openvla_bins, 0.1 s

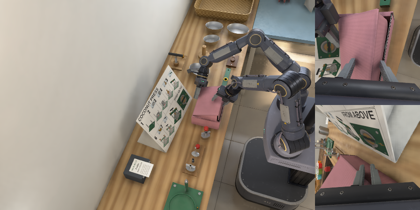R 240 -51 1721, -26 95 16, -7 -18 98, 14. L 363 -21 1627, -30 42 85, 89 45 10, 62. Base. Camera 1464, -10 -57 -81

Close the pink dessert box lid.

128 128 128 128 128 128 33 128 128 128 128 128 129 139 128 128 128
